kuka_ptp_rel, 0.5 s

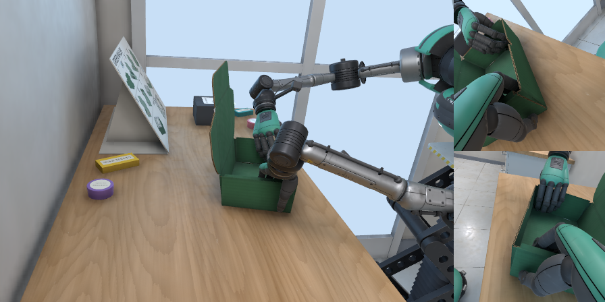R joints 74 30 -72 66 119 -72 -45, 516 -35 37, -40 23 -89, 23 96 14, 5, tips 14 34 124, 21 53 125, 4 55 124, -12 58 121, -28 59 110. L joints 55 32 -30 71 82 -96 -75, 546 197 23, 0 -2 -100, 10 99 -2, 13, tips 15 -43 122, 21 -70 125, 4 -72 124, -13 -71 122, -28 -73 109. Torso joints 244. Base. Camera 687 891 454, -2 -91 -41, -100 -2 8

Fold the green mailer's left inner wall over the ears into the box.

R: PTP_REL {A1 -0.61, A2 1.61, A3 0.42, A4 1.19, A5 0.08, A6 -0.34, A7 -0.41}
R: GRIP(0.0)
R: SET_thumb({thumb_x 1.3, thumb_y 7.5, thumb_z -5.1})
R: SET_index({index_x -0.2, index_y -6.1, index_z -2.9})
R: SET_middle({middle_x -0.3, middle_y -3.3, middle_z -1.2})
R: SET_ring({ring_x 0.0, ring_y -1.1, ring_z -0.5})
R: SET_little({little_x 0.2, little_y -2.2, little_z -0.9})
L: PTP_REL {A1 -0.22, A2 0.32, A3 2.06, A4 -3.23, A5 2.83, A6 -0.84, A7 -3.31}
L: GRIP(0.0)
L: SET_thumb({thumb_x 0.4, thumb_y -5.8, thumb_z -2.4})
L: SET_index({index_x 0.1, index_y 8.7, index_z -3.0})
L: SET_middle({middle_x -0.1, middle_y 4.7, middle_z -1.5})
L: SET_ring({ring_x 0.8, ring_y 3.8, ring_z -0.5})
L: SET_little({little_x 0.3, little_y 1.3, little_z 0.0})
